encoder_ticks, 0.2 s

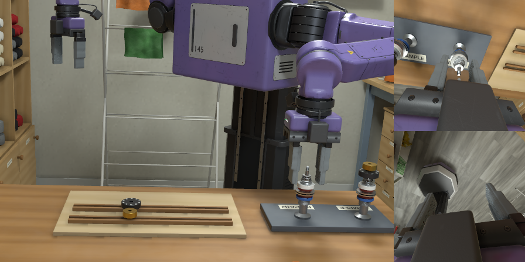R joints 170 -16 -24 131 41 -57 -25, 362 -340 219, 0 0 -100, 0 -100 0, 94. L joints 99 101 73 122 -65 -101 100, 365 443 96, 0 0 -100, 73 -68 0, 41. Torso joints 760. Base. Camera 1221 926 420, -72 -65 -25, -68 73 5
3977,1862,1769,3541,2514,1401,1764,94,3180,3196,2873,3432,1314,896,3180,41,760,0,0,2048

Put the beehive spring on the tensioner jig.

3977,1862,1770,3540,2514,1400,1764,94,3180,3196,2873,3432,1313,897,3180,48,760,0,0,2048
